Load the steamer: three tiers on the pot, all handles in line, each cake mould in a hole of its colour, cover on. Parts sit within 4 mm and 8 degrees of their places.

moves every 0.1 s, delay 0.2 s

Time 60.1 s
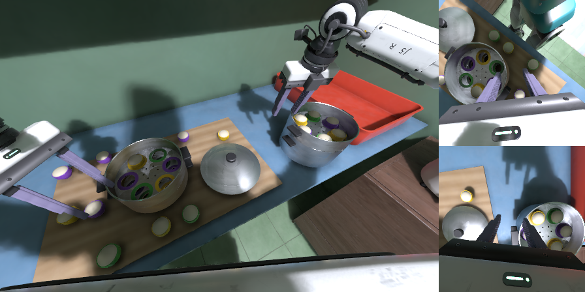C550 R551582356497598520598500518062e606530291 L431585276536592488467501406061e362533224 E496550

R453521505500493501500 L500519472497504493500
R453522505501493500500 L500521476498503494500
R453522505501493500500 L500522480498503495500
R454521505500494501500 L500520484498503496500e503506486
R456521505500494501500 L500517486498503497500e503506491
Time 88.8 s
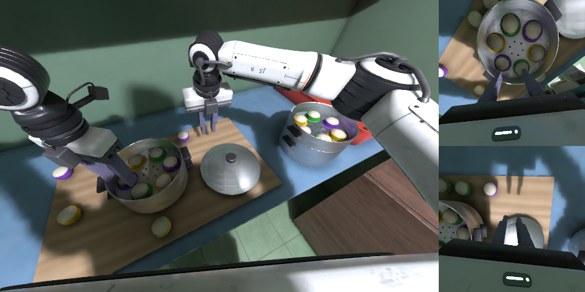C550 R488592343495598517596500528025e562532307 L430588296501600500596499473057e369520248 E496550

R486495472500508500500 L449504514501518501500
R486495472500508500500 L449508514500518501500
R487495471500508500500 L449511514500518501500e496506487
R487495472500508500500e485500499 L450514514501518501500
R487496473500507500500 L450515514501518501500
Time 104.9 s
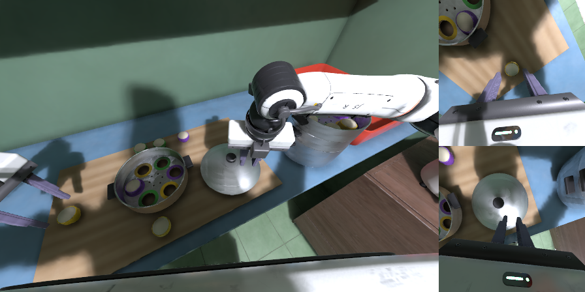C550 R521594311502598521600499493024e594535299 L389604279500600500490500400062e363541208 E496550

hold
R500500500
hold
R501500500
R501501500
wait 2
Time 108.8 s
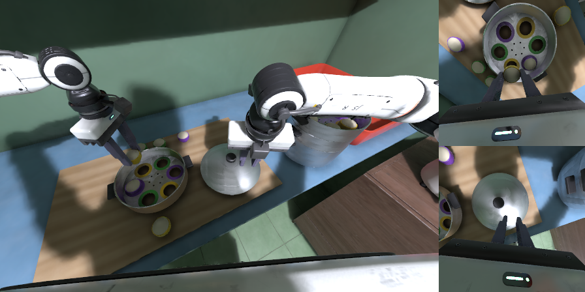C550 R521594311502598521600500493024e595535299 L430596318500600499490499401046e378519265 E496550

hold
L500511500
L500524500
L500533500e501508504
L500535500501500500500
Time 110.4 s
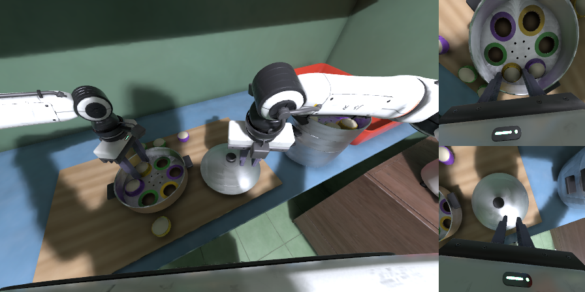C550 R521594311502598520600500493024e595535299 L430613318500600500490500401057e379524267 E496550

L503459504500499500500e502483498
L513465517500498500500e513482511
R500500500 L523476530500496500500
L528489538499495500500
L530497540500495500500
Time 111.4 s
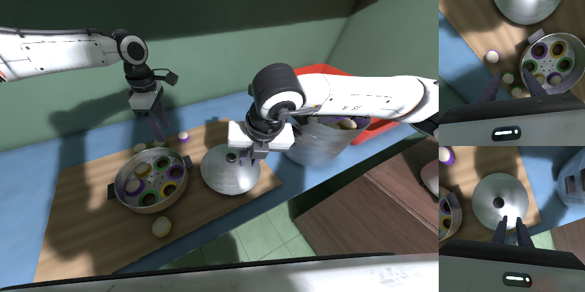C550 R521594311502598521600500493024e595535299 L452596348500600499502499400062e407519289 E496550

L516516524501497500500e530513512
L510514515
L505511508
L501506504
hold
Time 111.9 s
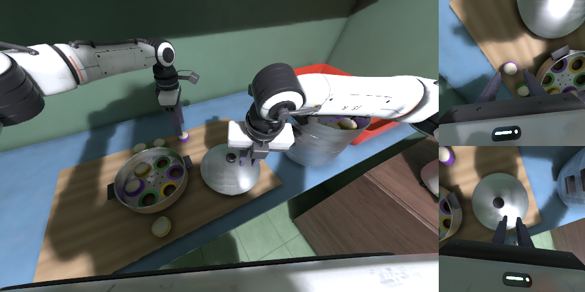C550 R521594311502598521600500493024e595535299 L461603359500600499507499400062e422526296 E496550

L500500500501499500500
hold
hold
L499508500
L499516500
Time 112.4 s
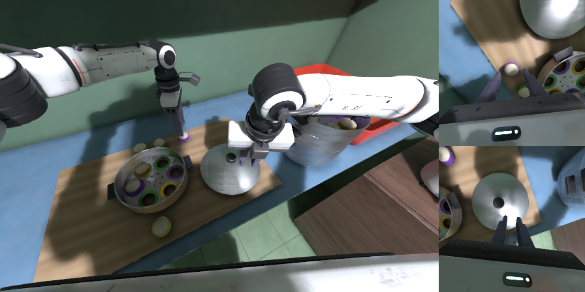C550 R521594311502598520600500493024e595535299 L461604359500600500508500400062e422526296 E496550

L500521500
L500522500500501500490
L500518500
L500512500
L500506500
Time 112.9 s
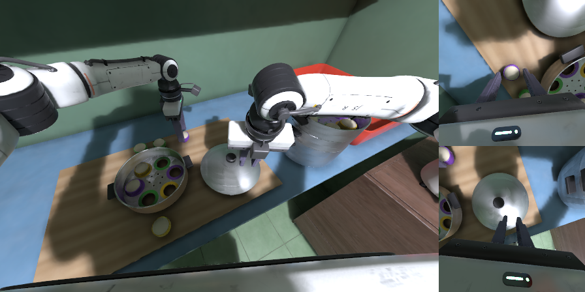C550 R521594311502598520600500493024e595535299 L460614359500600500507500400062e422532296 E496550

hold
hold
L500500500500499500490
hold
L500500500500500500500
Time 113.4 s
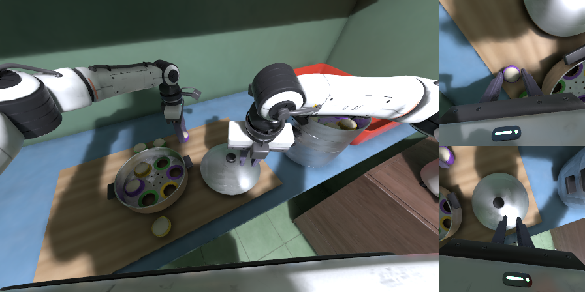C550 R521594311502598520600500493024e595535299 L460615359500600500507500400047e422532296 E496550

hold
L500495499500500500494
L500487497
L500479490500498500500e490482496
L499473480500495500500
L499471471500493500500
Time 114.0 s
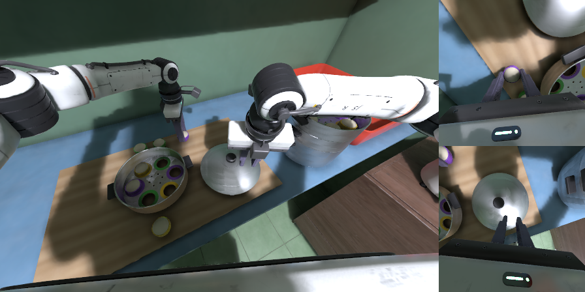C550 R521594311502598520600500493024e595535299 L461612358500600500508500400046e419528295 E496550

L499472464499492500500
L499476459499491500500
L499481457499490500500e476480484
L499487456498489500500e479482484
L499493457498489500500e481488485
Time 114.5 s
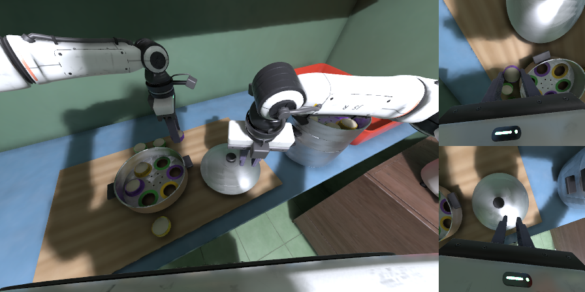C550 R521594311502598520600500493024e595535299 L460598342500600501521501402046e407518289 E496550

L499498461498491500500e484493487
L499501468499493500500
L499503477499495500500
L500505486499497500500
L500504493499498500500
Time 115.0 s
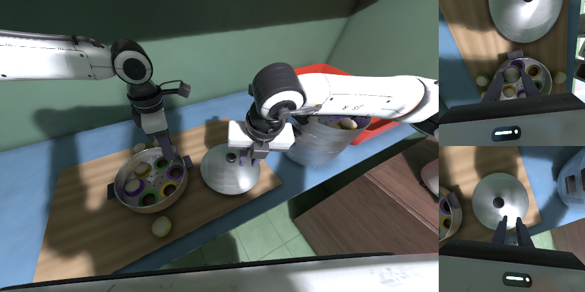C550 R521594311502598520600500493024e595535299 L460595319500600501539501408046e396512280 E496550

hold
hold
hold
L500512500
L500524500
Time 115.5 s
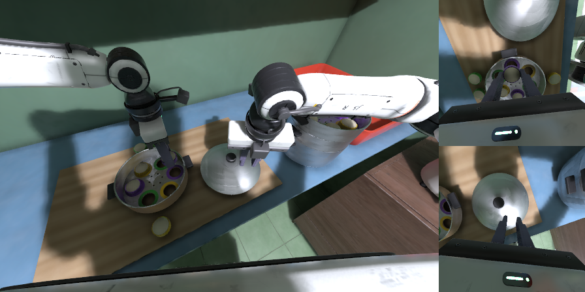C550 R521594311502598520600500493024e595535299 L460596316500600500541500409046e396512280 E496550

L500532500
L500535500e504513507
L500529500
L500519501501500500511
L500509500
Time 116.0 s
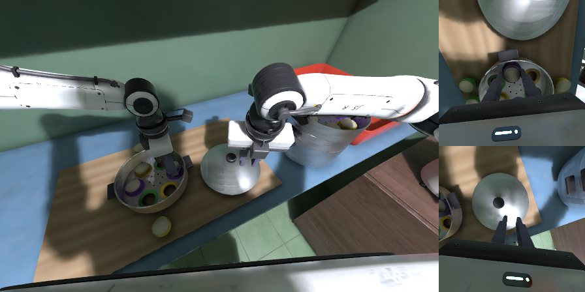C550 R521594311502598521600500493024e595535299 L460612316500600499541500409046e397519283 E496550

L500502500
L500500500
L500499500
L500490500
L499480501
L496470506500497500500
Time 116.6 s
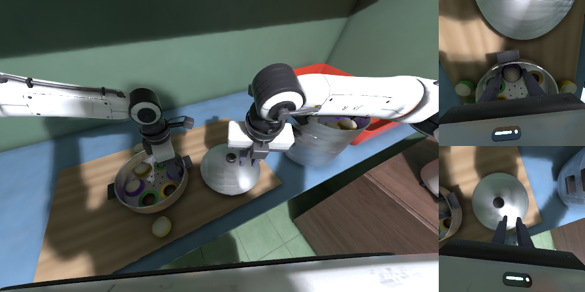C550 R521594311502598520600500493024e595535299 L460614316500600500541500409057e397519283 E496550

L491465513500493500505
L484474524500489500500e498490495
L478488533499485500500e501496499
L475496537499483500500
L475500537500483500500
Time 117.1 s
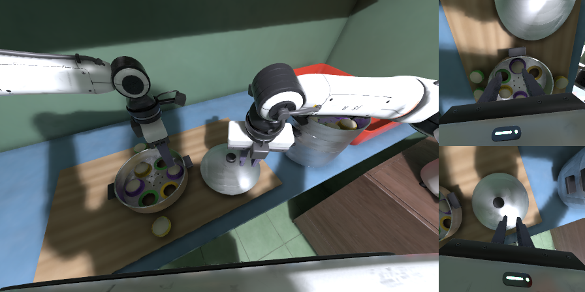C550 R521594312502598521600500493024e595535299 L454599324500600500552500415057e395514281 E496550

L476501536501483501500
L477502534501484501500
L481505529501487500500
L485508522501490500500e508504507
L491510513501494501500e506503505
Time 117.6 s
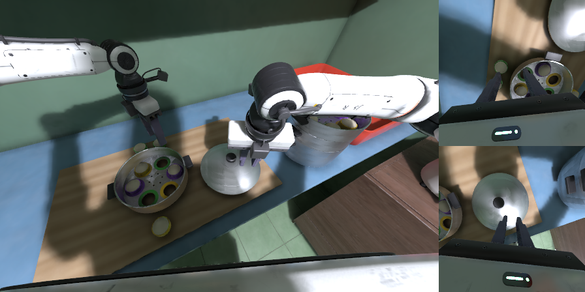C550 R521594311502598521600500493024e595535299 L441599344500600500576500435062e398519284 E496550

L497510505
L500507501
L499502500500500500500
L500500500
L500500500
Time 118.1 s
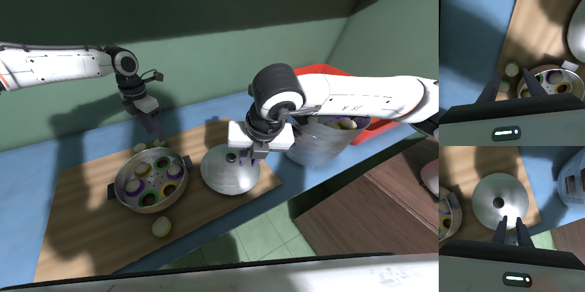C550 R521594311502598520600500493024e595535299 L438604349500600500581500441062e400520286 E496550

L500501500
L500507500
L500515500
L500520500
L500522500500500500490
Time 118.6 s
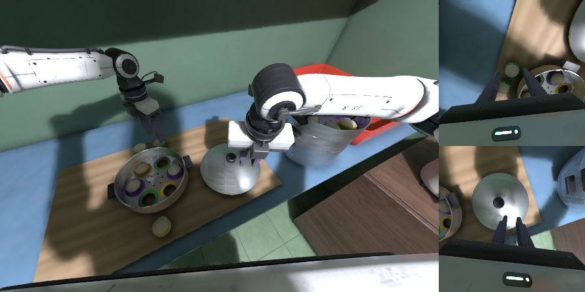C550 R521594311502598520600500493024e595535299 L438607349500600500581500441062e400522286 E496550

L500518500
L500512500
L500506500
hold
hold
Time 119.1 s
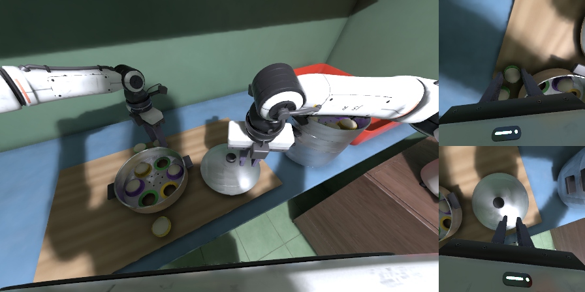C550 R521594311502598520600500493024e595535299 L438615349500600500581500441052e401527287 E496550

L500500500500500500490
hold
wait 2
L500498500500500500494
L500492499
L501483499e498488496
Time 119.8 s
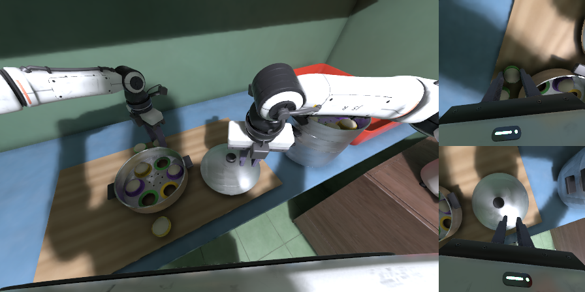C550 R521594311502598520600500493024e595535299 L438616349500600500581500441047e400527287 E496550

L501472496500499500500e497483495
L503465492500498500500e494481492
L506465483500496500500e491479489
L509470475499495500500
L510481469499493500500
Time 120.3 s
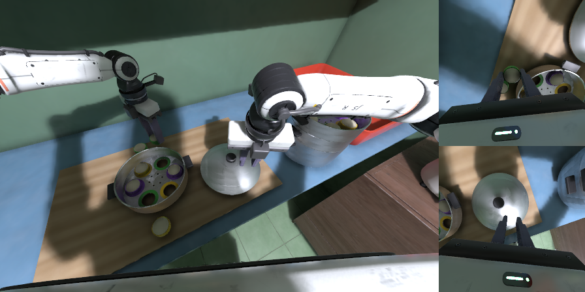C550 R521594311502598520600500493024e595535299 L439602346500600501582500443046e397517283 E496550

L511491466499492500500
L510498469499494500500
L508501476499495500500e494493492
L506503484499496499500
L504504491
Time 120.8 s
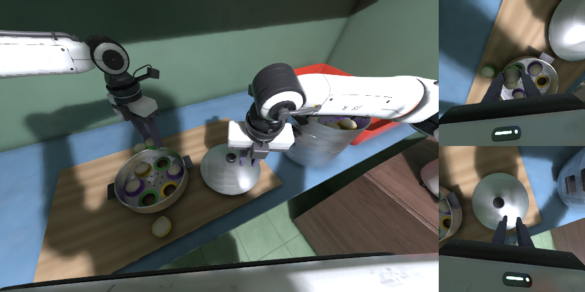C550 R521594311502598520600500493024e595535299 L444595329499600501589501454046e392512277 E496550

L501503496500499500500
hold
hold
L500512501
L501524501
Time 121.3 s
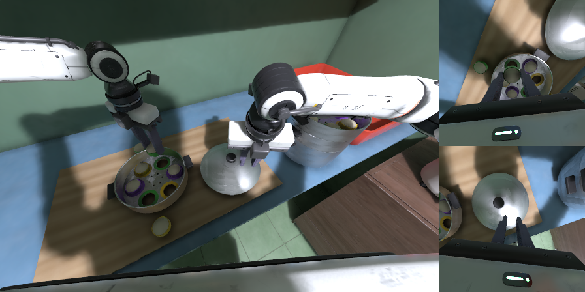C550 R521594311502598520600500493024e595535299 L445596326500600500590500457046e391512276 E496550

L501532501
L500535500
L500529500
L500519500500500500510e503505504
L500509500e502501502
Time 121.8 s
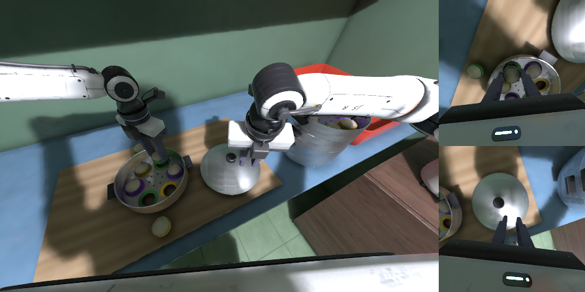C550 R521594311502598520600500493024e595535299 L445611326500600500590500457046e392519280 E496550

hold
hold
L500498500
L500489500
L500478500500501500505
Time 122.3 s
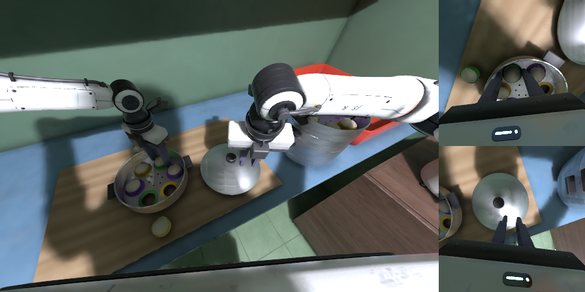C550 R521594311502598520600500493024e595535299 L446614326500600500590500457056e393520280 E496550

L498465501
L493458504500500500500
L479467513e494488490
L465481522e493496492
L458494527e494504496
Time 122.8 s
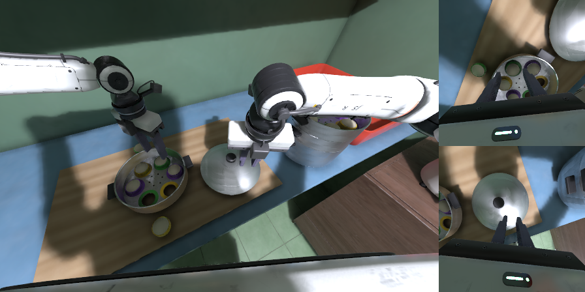C550 R521594311502598520600500493024e595535299 L443598328500600500590500456061e390513276 E496550

L459504527e497507500
L466513522
L476519516
L486518509
L495514504
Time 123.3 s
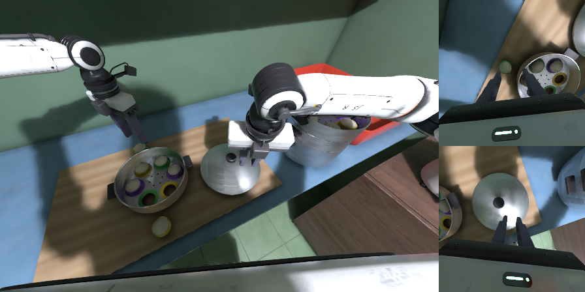C550 R521594311502598521600500493024e595535299 L423599341500600499590499456061e388518276 E496550

L499508501
hold
hold
hold
L500507500
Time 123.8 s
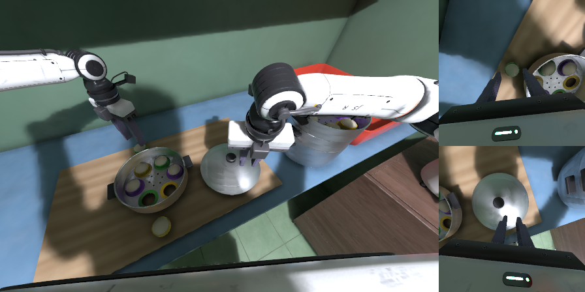C550 R521594311502598520600500493024e595535299 L420604342500600500590500456061e388520276 E496550

L500515500
L500521500
L500522500500500500490
L500518500
L500512500
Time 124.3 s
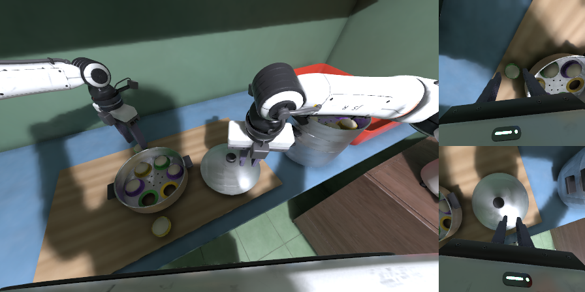C550 R521594311502598520600500493024e595535299 L420611342500600500590500456061e388524278 E496550

L500506500
hold
hold
L500500500500500500490
hold
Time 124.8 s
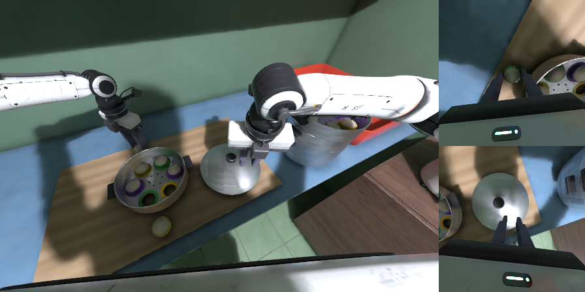C550 R521594311502598520600500493024e595535299 L420615342500600500590500456051e388525278 E496550

L500498500
L500490500e500492498
L501479498501499500494e498487496
L503467494e495482491
L506460488500498500500
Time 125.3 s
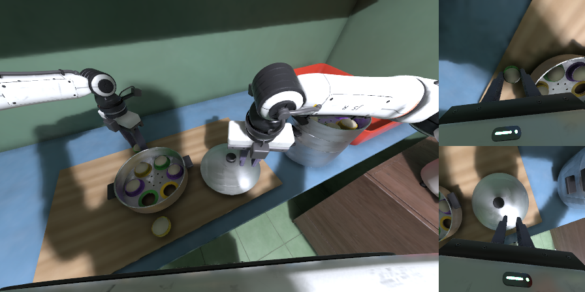C550 R521594311502598520600500493024e595535299 L420612342500600500590500456046e388522277 E496550

L511464476499495500500
L515474465499493500500
L519485458499492500500
L521494455499491499500e488493482
L521499453499490499500e491493484
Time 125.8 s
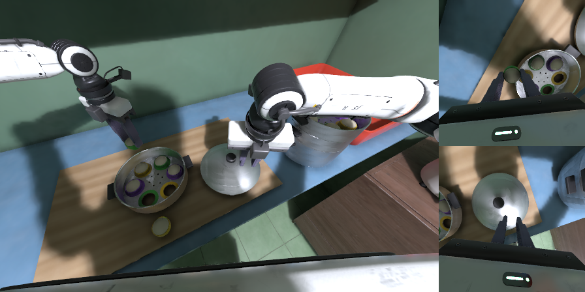C550 R521594311502598520600500493024e595535299 L426595329499600501593501464046e382514268 E496550

L521500452499490500500e492494486
L521500454499491500500e494496489
L520501457499491499500e496498492
L518503463498492499500e497498495
L514503470499494499500e501497498
